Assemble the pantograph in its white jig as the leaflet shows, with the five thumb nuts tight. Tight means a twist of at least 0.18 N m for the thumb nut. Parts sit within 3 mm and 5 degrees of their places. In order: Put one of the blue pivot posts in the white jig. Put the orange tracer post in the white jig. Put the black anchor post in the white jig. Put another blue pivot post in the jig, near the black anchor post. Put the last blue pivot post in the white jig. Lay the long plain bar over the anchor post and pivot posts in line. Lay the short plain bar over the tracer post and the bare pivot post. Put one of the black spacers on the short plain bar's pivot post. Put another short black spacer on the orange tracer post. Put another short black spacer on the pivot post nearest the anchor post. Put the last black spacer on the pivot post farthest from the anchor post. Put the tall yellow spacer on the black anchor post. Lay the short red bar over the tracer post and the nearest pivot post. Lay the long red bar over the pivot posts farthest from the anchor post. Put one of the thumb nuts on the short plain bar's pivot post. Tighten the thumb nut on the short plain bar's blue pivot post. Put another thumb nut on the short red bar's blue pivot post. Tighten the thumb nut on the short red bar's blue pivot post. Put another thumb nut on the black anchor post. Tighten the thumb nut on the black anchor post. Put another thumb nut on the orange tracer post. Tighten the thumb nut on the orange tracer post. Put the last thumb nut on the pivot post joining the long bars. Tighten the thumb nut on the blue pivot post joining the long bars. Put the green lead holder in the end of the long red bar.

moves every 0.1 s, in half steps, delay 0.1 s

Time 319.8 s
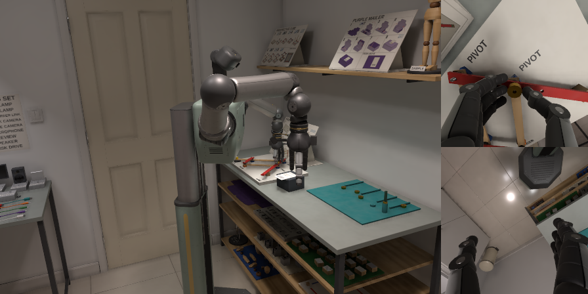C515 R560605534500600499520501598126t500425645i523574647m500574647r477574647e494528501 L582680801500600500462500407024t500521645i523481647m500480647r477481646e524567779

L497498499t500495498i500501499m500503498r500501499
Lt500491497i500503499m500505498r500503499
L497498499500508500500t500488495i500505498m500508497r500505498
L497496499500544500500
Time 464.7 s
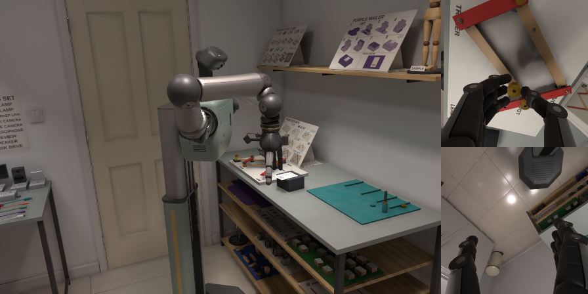C515 R538605542500600499524501597126t500425645i523574647m500574647r477574647e473528512 L558672814500600501580500560021t500519646i523486646m500481647r477486646e502555788

B493502512
L503498497501500502500
hold
hold
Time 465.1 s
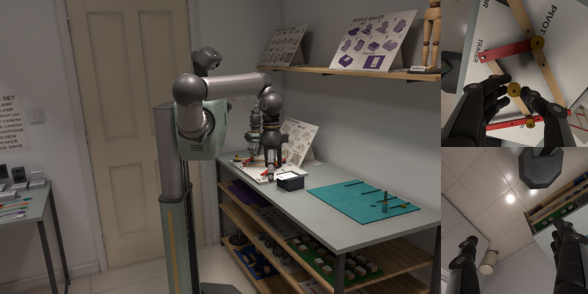C515 R539605545500600499521501598126t500425645i523574647m500574647r477574647e474528513 L551671818500600501578500563021t500519646i523486646m500481647r477486646e497555789

hold
hold
hold
hold
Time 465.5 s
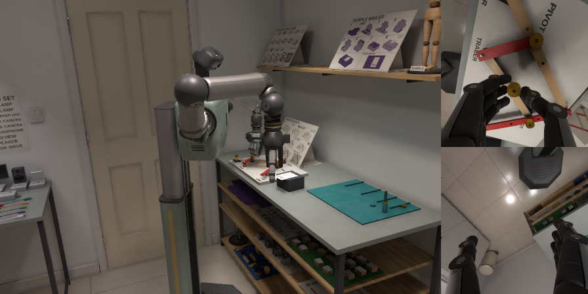C515 R540605545500600499521501598126t500425645i523574647m500574647r477574647e474528513 L551672818499600501578500563021t500519646i523486646m500481647r477486646e498555789

hold
hold
L482498497500488500500
L468498498500476500500
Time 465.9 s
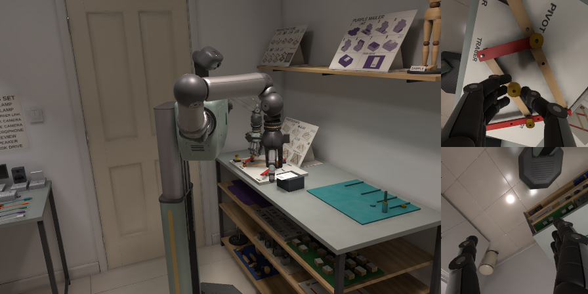C515 R540605545500600499521501598126t500425645i523574647m500574647r477574647e474528513 L551672818499600501577500563021t500519646i523486646m500481647r477486646e497554789

L460498499500470500500
L457498497500470500500
L459498497499468498500
L459500497499468498500
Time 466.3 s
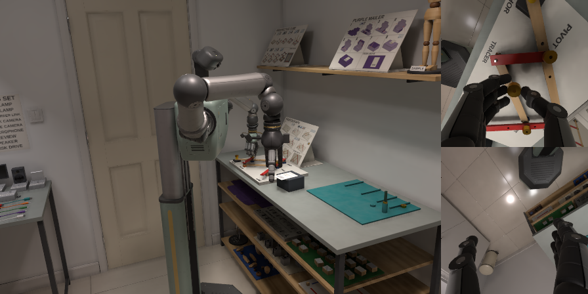C515 R539605545500600499521501598126t500425645i523574647m500574647r477574647e474528513 L543672818499600501564500577021t500519646i523486646m500481647r477486646e493552789

L459502497500470500500
L460504499500470500500
L461506496500470500500
L465508497500474500500
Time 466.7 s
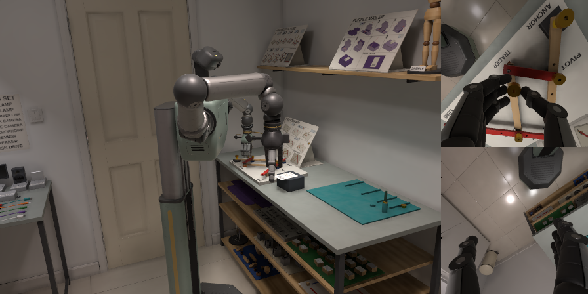C515 R540605545500600499521501598126t500425645i523574647m500574647r477574647e474528513 L534673818500600501541500591021t500519646i523486646m500481647r477486646e486550788

L476516497500484500500
L487522500500492500500
L494516500500496500500
hold
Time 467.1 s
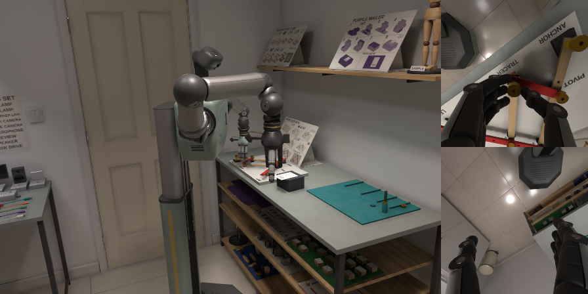C515 R540605545500600499521501598126t500425645i523574647m500574647r477574647e474528513 L530677818499600501531500595021t500519646i523486646m500481647r477486646e485551788

hold
hold
L495498497502500499500
L495500497
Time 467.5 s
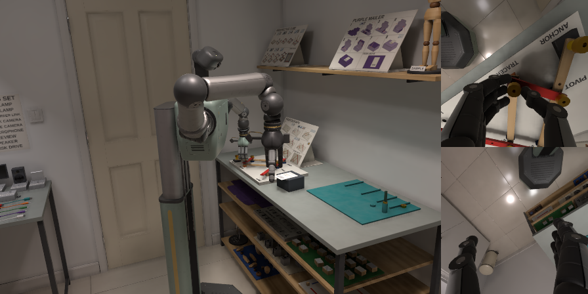C515 R540605545500600499521501598126t500425645i523574647m500574647r477574647e474528513 L530677818500600501531499595021t500519646i523486646m500481647r477486646e485551788

L497504497
L499506498
L499506498
L497506499
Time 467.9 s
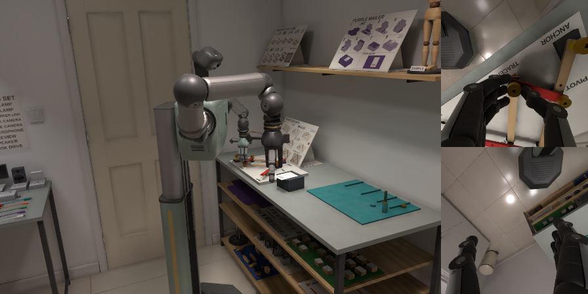C515 R540605545500600499521501598126t500425645i523574647m500574647r477574647e474528513 L530678817500600501531499595021t500519646i523486646m500481647r477486646e485552788

hold
hold
Lm500505499
hold
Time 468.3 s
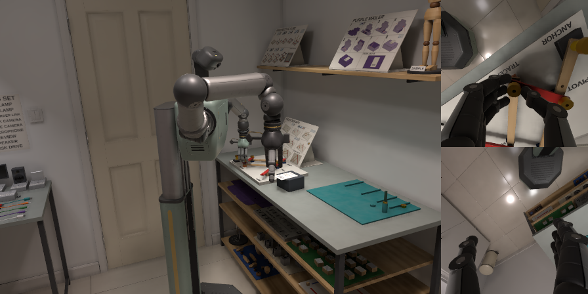C515 R540605545500600499521501598126t500425645i523574647m500574647r477574647e474528513 L530679817500600501531499595021t500519646i523486646m500481647r477486646e486552788

L497498499500506500500e498504501
L497498499500542500500e502498499
L497498499500580500500
L497498499500598500500
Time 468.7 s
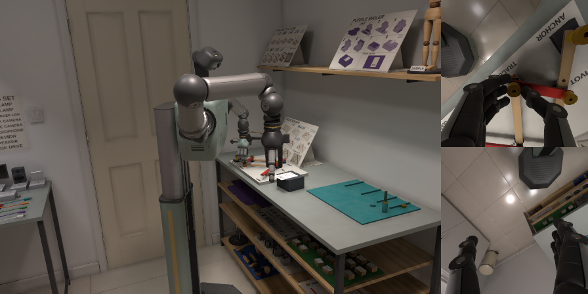C515 R539605545500600499521501598126t500425645i523574647m500574647r477574647e474528513 L530679817500600501558499582021t500519646i523486646m500481647r477486646e487551788

L497498499500602500500t500497498
L497498499502602499500t500497499e514486498
L497498497500602500500
L497498499499602498500t500495498i500501500m500506498
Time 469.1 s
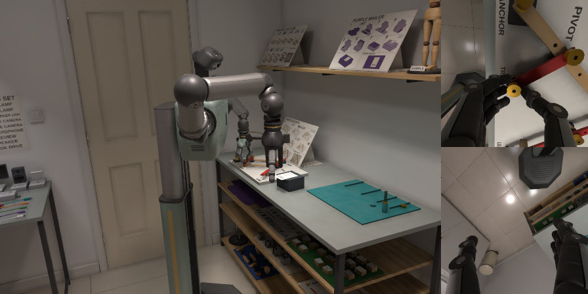C515 R540605545500600499521501598126t500425645i523574647m500574647r477574647e474528513 L530679817499600501598500519021t500520645i523486646m500481647r477486646e491548788

L497498499499602498500t500494498m500507498r500501500
L497498499500602500500
L497498497500602500500e518490496
L497498497500602500500
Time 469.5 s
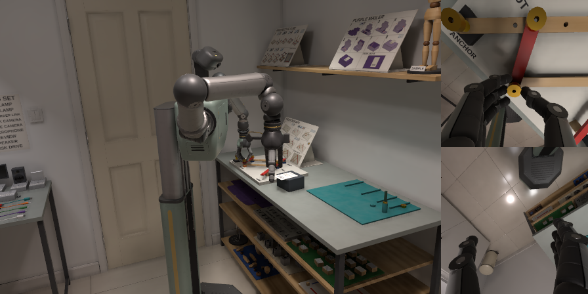C515 R540605545500600499521501598126t500425645i523574647m500574647r477574647e474528513 L530679817499600501584501446021t500519645i523487646m500481647r477486646e496545787

L497498499499596498500t500496499m500505499
L497498499499560498500t500499500m500502500
Lt500501500m500499500r500499500
Li500499500
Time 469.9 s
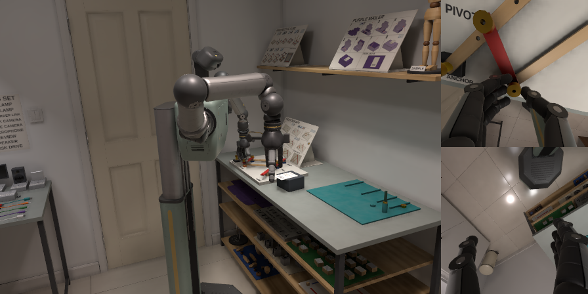C515 R540605545500600499521501598126t500425645i523574647m500574647r477574647e474528513 L530679817500600500552500414022t500520645i523487646m500480648r477486646e499543786

L497498499500500500500t500501500i500498500m500499500r500498500
Lt500501500m500499500r500498500
Lt500503500i500496500m500497500r500496500
Lt500506499i500492500m500495499r500492500
Lt500505499m500496499
Lt500503500i500494501m500498500r500494501
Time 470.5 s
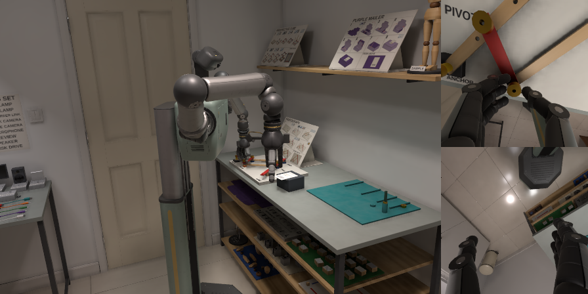C515 R540605545500600499521501598126t500425645i523574647m500574647r477574647e474528513 L530679817500600500552500414028t500523645i523483646m500477647r477482646e499543786

Lt500501500
Li500498501m500501500
hold
hold
L497498499500456500500
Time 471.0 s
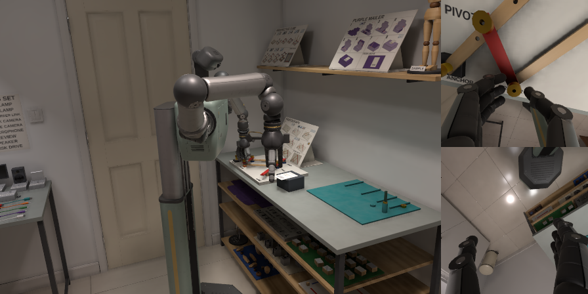C515 R540605545500600499521501598126t500425645i523574647m500574647r477574647e474528513 L530679817500600500552500414033t500526645i523477647m500476647r477477647e499543786

L498498501500410500500e477512506
L500498500502394499500
L500500500501392502500
L497498499500392500500
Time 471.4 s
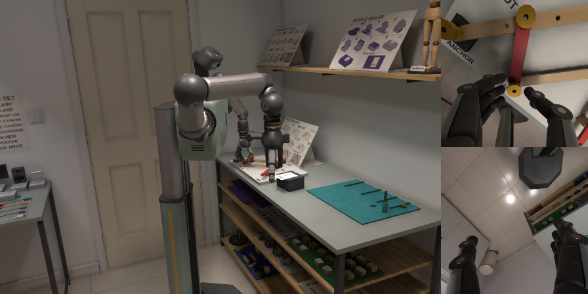C515 R539605545500600499521501598126t500425645i523574647m500574647r477574647e474528513 L530679817500600501596500470032t500526645i523477647m500476647r477477647e494546787

L498498501500392500500e476516504
L498498501500394500500
L500498500500394500500
L497498499500394500500
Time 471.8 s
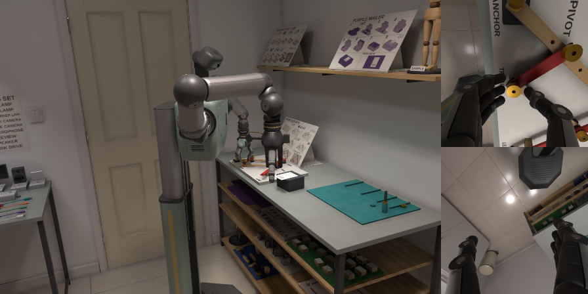C515 R540605545500600499521501598126t500425645i523574647m500574647r477574647e474528513 L530679818500600501587500549032t500526645i523477647m500476647r477477647e490549788

L497498499500394500500e480522504
L498498501500392500500
L498498501500392500500
L496498499498392501500
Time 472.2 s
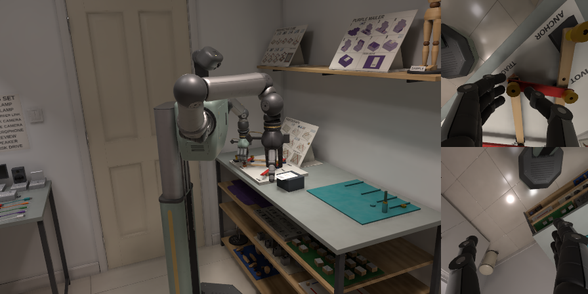C515 R540605545500600499521501598126t500425645i523574647m500574647r477574647e474528513 L530680818500600501535499594032t500526645i523477647m500476647r477477647e486552788

L497496499500394500500e480522502
L498498501500392500500
L497498499500390500500
L497498499498394501500
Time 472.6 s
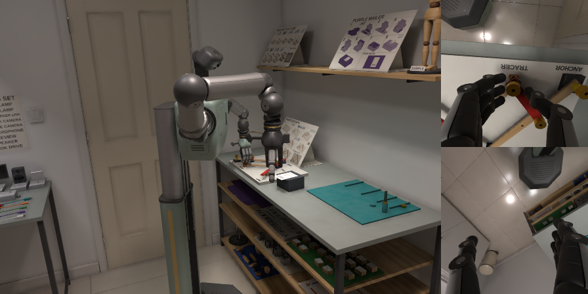C515 R540605545500600499521501598126t500425645i523574647m500574647r477574647e474528513 L530680818500600501456499590032t500526645i523477647m500476647r477477647e482556789

L499498498500394500500e485522501
L497498499500394500500
L497498499500392500500e481528500
L497498499500392500500
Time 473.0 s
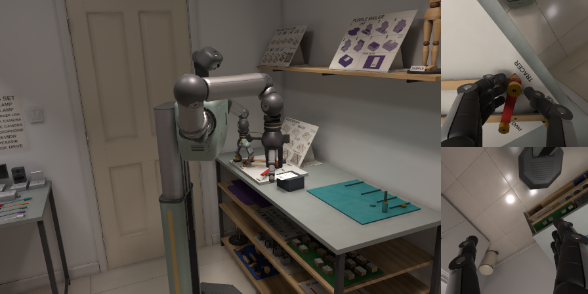C515 R540605545500600499521501598126t500425645i523574647m500574647r477574647e474528513 L529680817499600501405499531032t500526645i523477647m500476647r477477647e479561789

L497498499500392500500
L497498499500394500500
L499498498500392500500e485528499
L499498498499394498500
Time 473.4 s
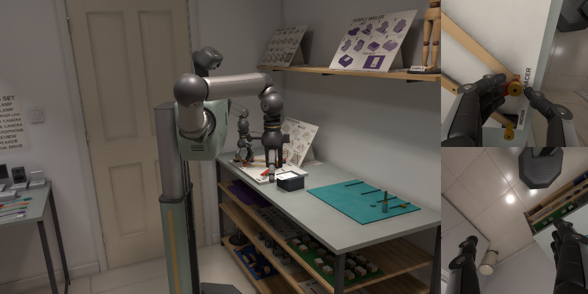C515 R540605545500600499521501598126t500425645i523574647m500574647r477574647e474528513 L529680817499600501412500453032t500526645i523477647m500476647r477477647e475565789

L499498498499392498500t500498500i500502500m500502500r500502500
L497498499500392500500t500495500i500505500m500505500r500505500e489528499
L497498499500400500500t500495500m500505500
L499498498500438500500t500495500i500505500m500505500r500505500
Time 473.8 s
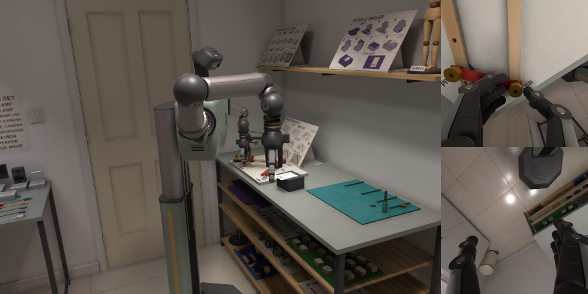C515 R540605545500600499521501598126t500425645i523574647m500574647r477574647e474528513 L530680817500600501472501404028t500524645i523479647m500479647r477479647e472572788

L498498501500478500500t500497500i500501500m500502500r500501500
Lt500497498i500501499m500501499r500501499
Lt500492497i500503499m500503499r500503499
L499498498t500488495i500506498m500506498r500506498
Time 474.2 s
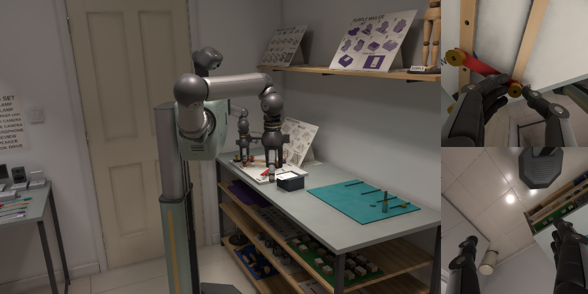C515 R540605545500600499521501598126t500425645i523574647m500574647r477574647e474528513 L530680817500600501491501400022t500521645i523482646m500481647r477482646e472574788

hold
L497496499500508500500i500505499m500508498r500505499
L498496501500546500500
L498498501500588500500t500491497m500509497e509482503
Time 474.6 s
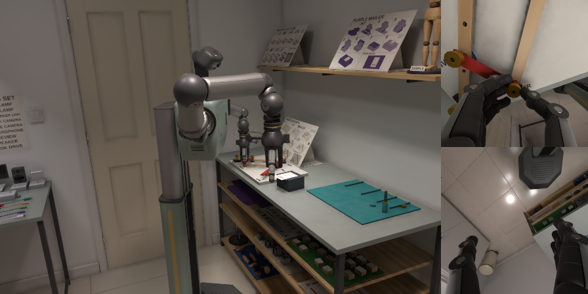C515 R540605545500600499521501598126t500425645i523574647m500574647r477574647e474528513 L530680817499600501477500403020t500518644i523488645m500481647r477488645e472572788

L498498501500608500500m500510497
L498498501500612500500t500490497
L498498501500612500500r500501500
L498498501499612498500i500501500e509476501
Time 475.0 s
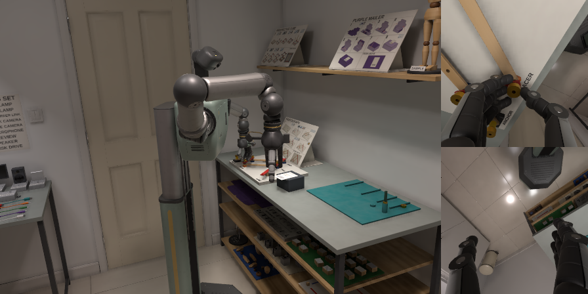C515 R540605545500600499521501598126t500425645i523574647m500574647r477574647e474528513 L529680817499600501413499450019t500518644i523489645m500481647r477489645e475566789

L500498500499612498500
L500498500500612500500t500491497
L500498500502612499500t500492497i500499500r500499500
L500498500502610499500t500493498m500508498e515478499
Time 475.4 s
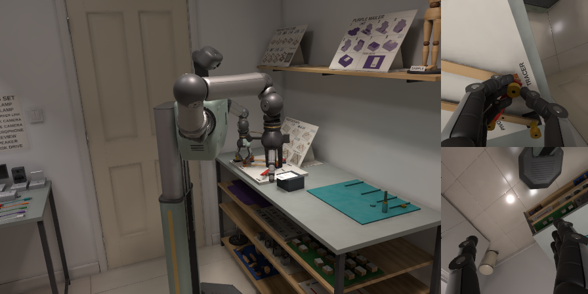C515 R540605545500600499521501598126t500425645i523574647m500574647r477574647e474528513 L529680817499600501405499530020t500518644i523490645m500481647r477489645e478561789

L498498501500612500500
L498498501500612500500t500494498r500499500
L499500498500612500500e519482500
L499500498500612500500
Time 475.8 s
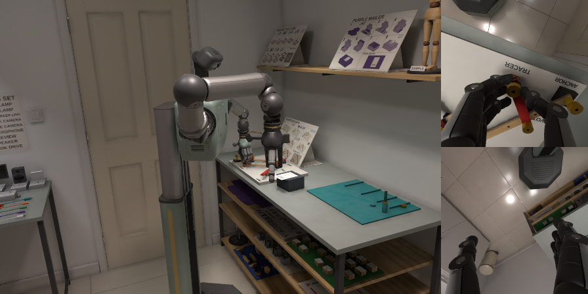C515 R540605545500600499521501598126t500425645i523574647m500574647r477574647e474528513 L530680818499600501459499591020t500518644i523488645m500481647r477488645e482557789

L499498498500610500500t500494498
L499498498502612499500
L499500498501612497500e514482498
L499498498499612498500
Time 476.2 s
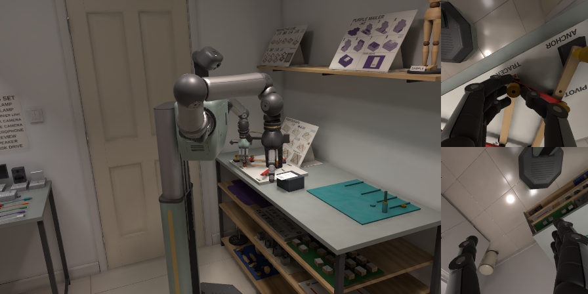C515 R540605545500600499521501598126t500425645i523574647m500574647r477574647e474528513 L530680818499600501539499592020t500518644i523488645m500481647r477488645e486552788

L499498498500612500500
L499500498502610499500e518486498
L499500498502612499500
L497498499499612498500
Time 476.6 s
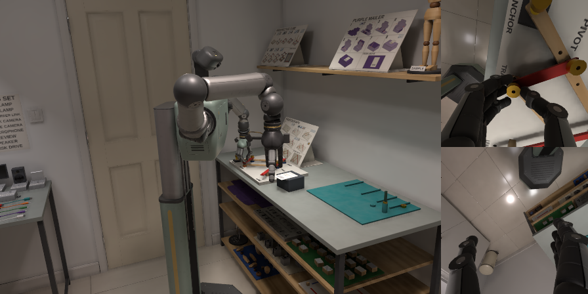C515 R540605545500600499521501598126t500425645i523574647m500574647r477574647e474528513 L530680817499600501594500533020t500518644i523488645m500481647r477488645e491549788

L497498497499612498500
L497500499500610500500e518488496
L497500497500612500500m500509497
L497498497499610498500
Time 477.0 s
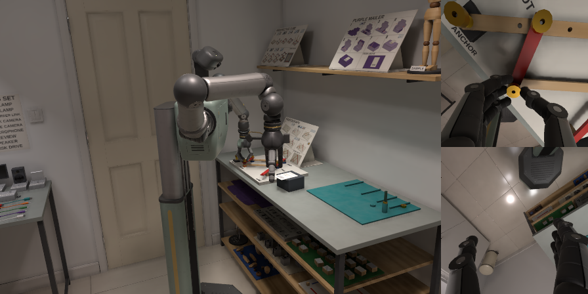C515 R540605545500600499521501598126t500425645i523574647m500574647r477574647e474528513 L530680817499600501588501452020t500518644i523488645m500481647r477488645e496546787

L495498497499612498500i500499501
L496500499499604498500t500496499m500507498e518490496
L496498499500566500500t500499500i500499500m500502500
Lt500501500i500500499m500499500
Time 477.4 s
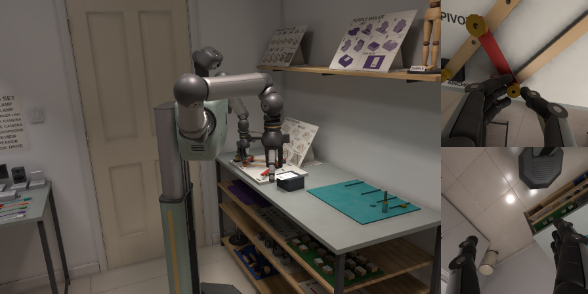C515 R540605545500600499521501598126t500425645i523574647m500574647r477574647e474528513 L530680817500600500539500408020t500518645i523487646m500481647r477488645e499544786

Lr500499500
L497500499i500499500m500499500r500498500
Lt500501500i500498500m500499500
Lt500503500i500496500m500497500r500496500
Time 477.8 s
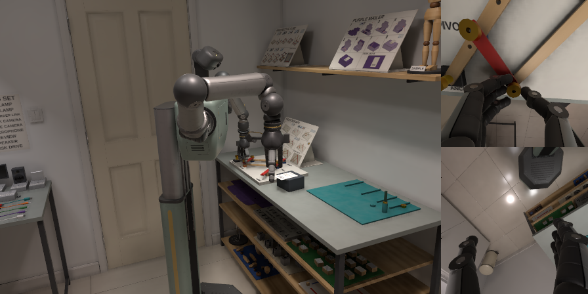C515 R540605545500600499521501598126t500425645i523574647m500574647r477574647e474528513 L530680817499600500535501407023t500520645i523487645m500479647r477487645e500544786

Lt500506500i500492501m500495500r500492501
Lt500506500i500491502m500496500r500491502
Lt500504500m500499500
Li500495501r500496501
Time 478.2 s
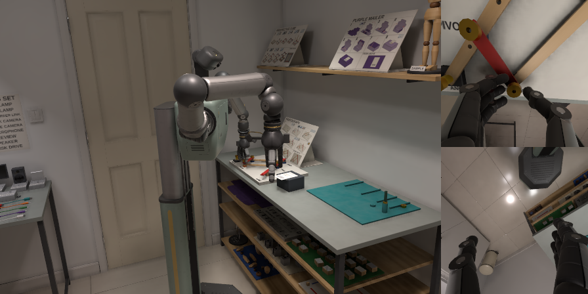C515 R540605545500600499521501598126t500425645i523574647m500574647r477574647e474528513 L530680817499600500536501407032t500525645i523480646m500475647r477480646e500544786

Lr500498500
Lr500498500
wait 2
L498498501502456499500
L498498501502408499500
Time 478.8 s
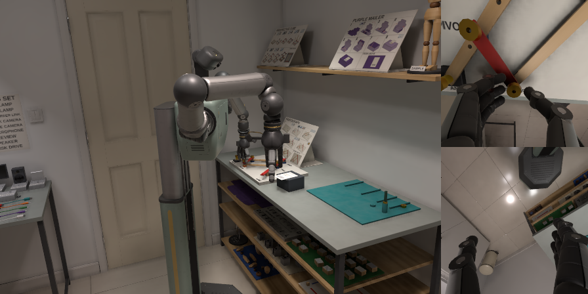C515 R540605545500600499521501598126t500425645i523574647m500574647r477574647e474528513 L530680817499600500536501407032t500526645i523476647m500476647r477476647e500544786

L498498501500390500500e474512504
L500496500500390500500
L499498498500390500500
L497498499500390500500
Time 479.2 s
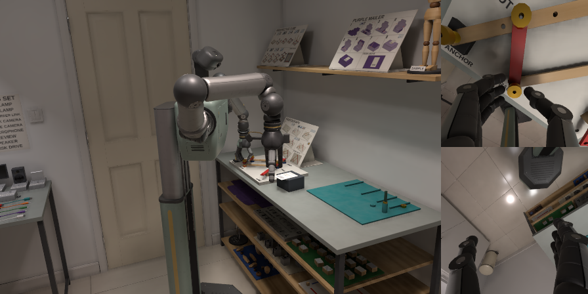C515 R539605545500600499521501598126t500425645i523574647m500574647r477574647e474528513 L530680817500600501594501465032t500526645i523476647m500476647r477476647e494547787

L500498500500390500500e478518505
L498498501500390500500
L498498501500390500500
L496498501501390502500e478518503
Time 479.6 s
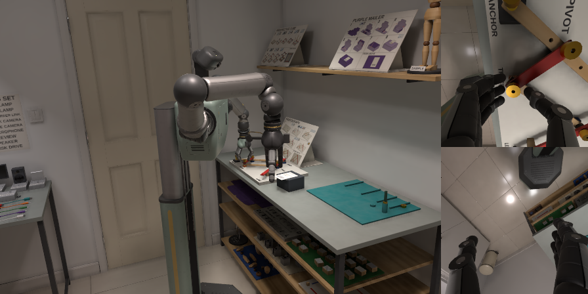C515 R540605545500600499521501598126t500425645i523574647m500574647r477574647e474528513 L530680818500600501589500545032t500526645i523476647m500476647r477476647e490550788

L499498498501388502500
L497498499500390500500
L498496501500390500500
L498498501500388500500e480522502
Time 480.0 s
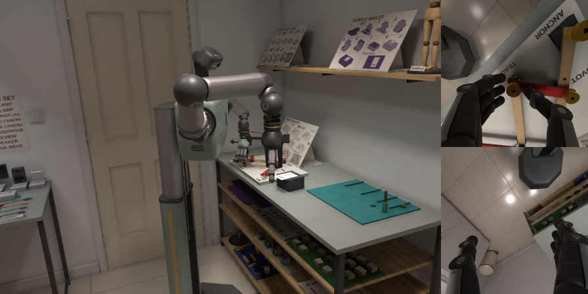C515 R540605545500600499521501598126t500425645i523574647m500574647r477574647e474528513 L530680818499600501527499596032t500526645i523476647m500476647r477476647e485553789

L497498499500388500500
L496498499500390500500
L497498499500390500500
L497498499500390500500e484524501
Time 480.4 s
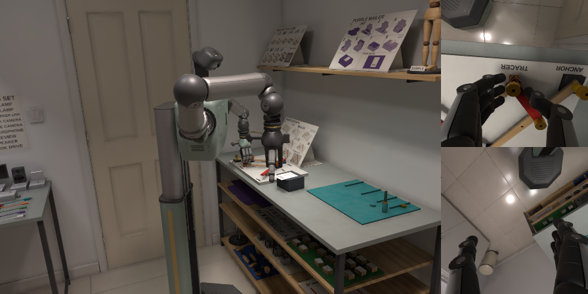C515 R540605545500600499521501598126t500425645i523574647m500574647r477574647e474528513 L530680818499600501447499585032t500526645i523476647m500476647r477476647e481558789

L497498499500388500500
L497498499500390500500
L497496499500388500500e483524499
L497496499500388500500
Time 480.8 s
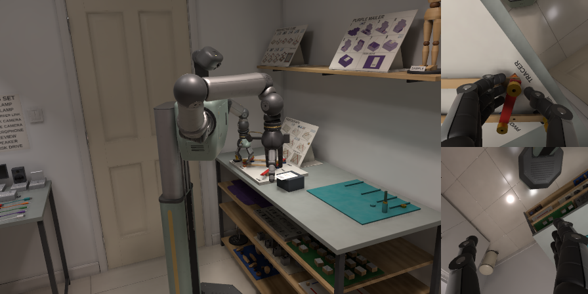C515 R540605545500600499521501598126t500425645i523574647m500574647r477574647e474528513 L530680817499600501402499518032t500526645i523476647m500476647r477476647e478563789

L497498499500388500500e483528499
L499498498500392500500
L499498498499390498500
L499498498499390498500t500498500i500502500m500503500r500502500e482528497
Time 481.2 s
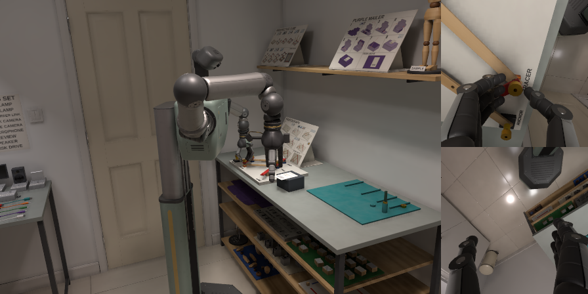C515 R540605545500600499521501598126t500425645i523574647m500574647r477574647e474527513 L530680817499600501415500448032t500526645i523476647m500476647r477476647e475567789

L499498498500390500500t500495500i500505500m500506500r500505500
L497498499500396500500
L497498499500434500500t500495500i500505500m500506500r500505500
Lt500499500i500501500m500501500r500501500
